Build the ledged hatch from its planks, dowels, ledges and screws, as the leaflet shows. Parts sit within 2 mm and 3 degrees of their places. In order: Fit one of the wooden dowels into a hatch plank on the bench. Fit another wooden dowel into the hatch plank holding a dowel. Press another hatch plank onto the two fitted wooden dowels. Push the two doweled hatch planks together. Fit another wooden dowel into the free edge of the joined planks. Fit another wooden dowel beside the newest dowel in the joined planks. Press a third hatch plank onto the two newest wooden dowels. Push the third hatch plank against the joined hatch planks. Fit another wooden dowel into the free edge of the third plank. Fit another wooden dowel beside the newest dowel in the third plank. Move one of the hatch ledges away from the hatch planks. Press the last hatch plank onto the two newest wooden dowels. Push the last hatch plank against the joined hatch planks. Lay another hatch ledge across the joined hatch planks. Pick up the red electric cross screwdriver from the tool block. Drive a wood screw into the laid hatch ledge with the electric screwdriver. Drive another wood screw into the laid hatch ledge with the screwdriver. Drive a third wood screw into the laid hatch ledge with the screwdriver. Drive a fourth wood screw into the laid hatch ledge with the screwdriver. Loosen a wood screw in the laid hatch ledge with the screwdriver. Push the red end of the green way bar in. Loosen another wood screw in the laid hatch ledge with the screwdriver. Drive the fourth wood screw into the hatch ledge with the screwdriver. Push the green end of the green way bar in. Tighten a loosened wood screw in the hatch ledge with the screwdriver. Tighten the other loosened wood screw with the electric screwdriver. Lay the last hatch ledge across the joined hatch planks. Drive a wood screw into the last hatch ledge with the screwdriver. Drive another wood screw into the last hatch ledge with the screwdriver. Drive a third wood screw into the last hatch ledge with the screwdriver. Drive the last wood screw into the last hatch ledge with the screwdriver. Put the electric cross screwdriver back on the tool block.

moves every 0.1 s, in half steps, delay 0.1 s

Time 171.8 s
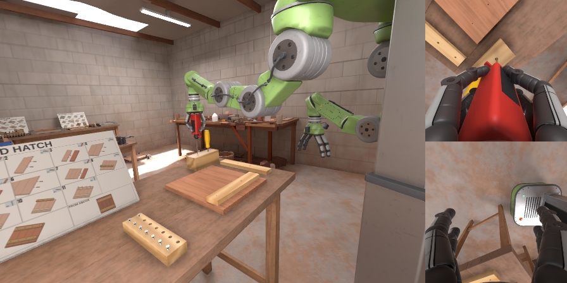C511 R626567490500600500533500406126t518426647i518574647m482575646r482426647e645528418 L476531504500600501400500495018t520517645i518483645m482483645r482518645e515489440

L488474411498530501500
L487482397500536500500
L488486395499536498500
L490490412496530498500
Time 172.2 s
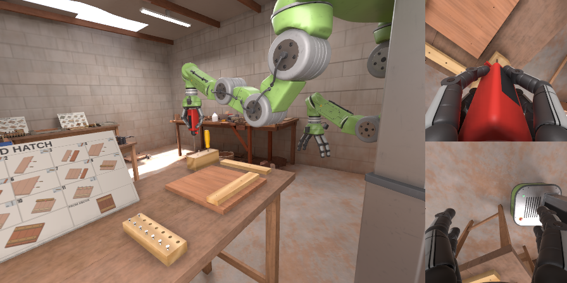C511 R626567490500600500533500406126t518426647i518574647m482575646r482426647e645528418 L473525489499600501401499513018t520517645i518483645m482483645r482518645e517488428

L494494437496522498500
L496496467497512500500
L500498487
hold
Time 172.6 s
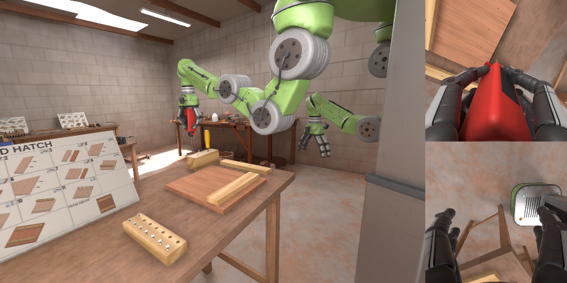C511 R626567490500600500533500406126t518426647i518574647m482575646r482426647e645528419 L471524475500600501404499529018t520517645i518483645m482483645r482518645e519487419

hold
hold
B498499506
B496496517
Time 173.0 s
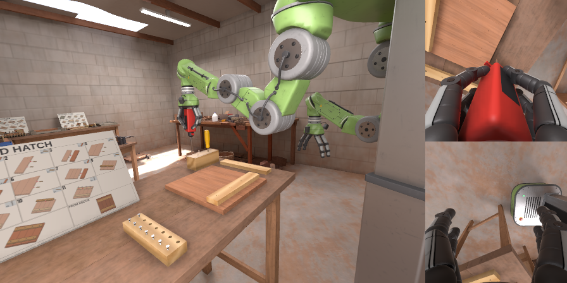C511 R626567490500600500533500406126t518426647i518574647m482575646r482426647e645528418 L472524475500600500404500529018t520517645i518483645m482483645r482518645e519486418

B492493530
B489490542
B486487553
Lt498469482i501544470m501543471r501457472 B485485562
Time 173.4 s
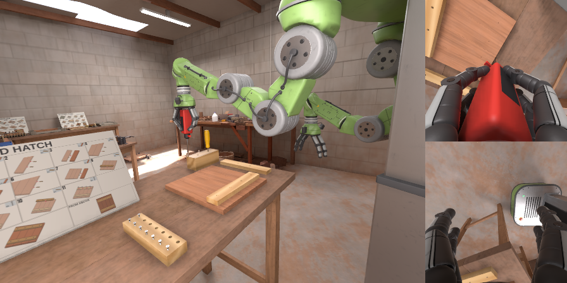C511 R619567489500600500542500409126t518426647i518574647m482575646r482426647e645528420 L467524460500600500402500520018t520517645i518483645m482483645r482518645e519486406

Li501544470m501543471r501457472 B483483570
Li501544470m501543471r501457472 B481481576
L503496500i501544471m501543471r501457473 B480480581
Li501544471m501543471r501457473 B480480582
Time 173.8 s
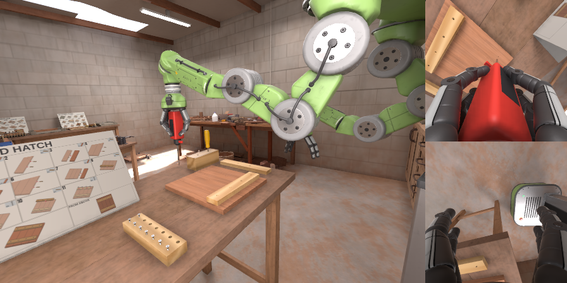C511 R605567485500600500560500420126t518426647i518574647m482575646r482426647e644528423 L462524426500600500400500500019t519517645i518483645m482483645r482518645e524486382

Li501544471m501544471r501457473 B481480582
Li501544471m501544471r502457473 B481480580
Li501544470m502544471r502457473 B482481576
Li502544470m502544471r502457473 B483483569
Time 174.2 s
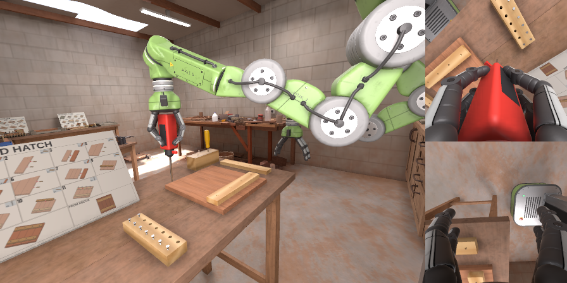C511 R590567477500600500577500436126t518426647i518574647m482575646r482426647e642528425 L464524386500600500403500477019t519517645i518483645m482483645r482518645e535486359

Li502544471m502544471r502457473 B485485561
Li502544471m502544471r502457473 B487488552
Li502544470m502544471r502457473 B489491541
Li502544470m502544471r502457473 B493494528
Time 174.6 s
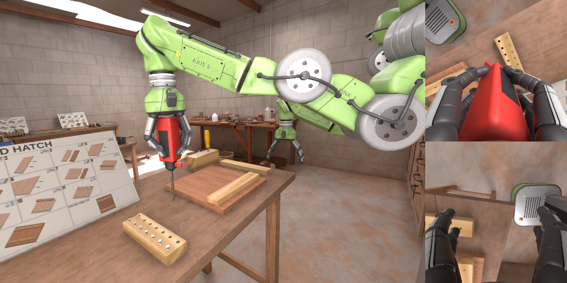C511 R581567469500600500586500449126t518426647i518574647m482575646r482426647e641528427 L472524359500600500408500461019t519517645i518483645m482483645r482518645e545486345

Li502544470m502544471r502457473 B496496516
Li502544471m502544471r502457473
Li502544471m502544471r502457473
Li502544470m502544471r502457473
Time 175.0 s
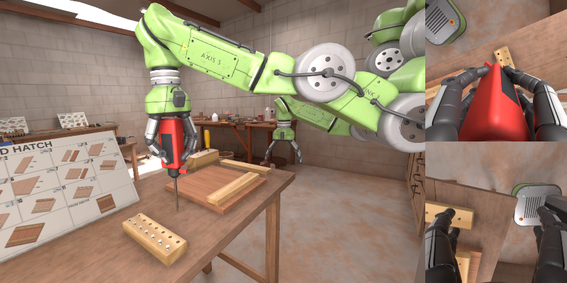C511 R579567467500600500588500453126t518426647i518574647m482575646r482426647e641528427 L474524353500600500410500457019t519517645i518483645m482483645r482518645e547486343

Li502544470m502544471r502457473
Li502544471m502544471r502457473
Lt498469482i502544471m502544471r502457473
Li502544471m502544471r502457473
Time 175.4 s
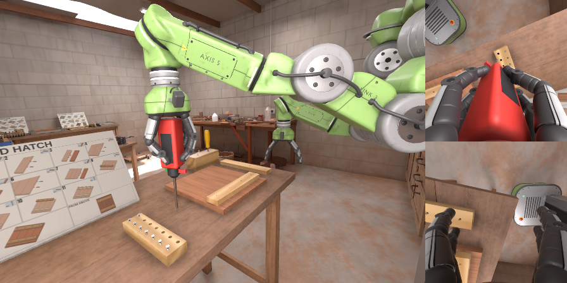C511 R579567467500600500588500453126t518426647i518574647m482575646r482426647e641528427 L474524353500600500410500457019t519517645i518483645m482483645r482518645e547486343

Li502544470m502544470r502457473
Li502544470m502543471r502457473
Li502544470m502543471r502457473
L502496499500502500500i502544470m502543471r502458473
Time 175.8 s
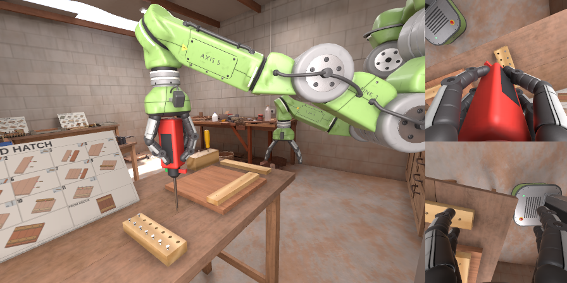C511 R579567467500600500588500453126t518426647i518574647m482575646r482426647e641528427 L474524353500600500410500457019t519517645i518483645m482483645r482518645e547486343

L498504494500512500500i502544470m502544471r502458473
L490512488500522500500i502544470m502544471r502458473e485520497
L482518484500532500500i502544470m502543471r502458473e479524494
L477522482501536502500i502544470m502543471r502458473e479516494
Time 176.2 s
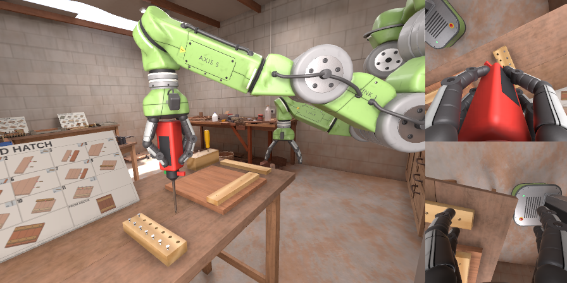C511 R579567467500600500588500453126t518426647i518574647m482575646r482426647e641528427 L473526352500600500406500465019t519517645i518483645m482483645r482518645e546488342

L477524482501536502500i502544470m502544471r502458473
L483530483501532502500i502544470m502544471r502458473
L491534489500522503500i502544470m502544471r502458473
L498536494498512501500i502544470m502544471r502458473
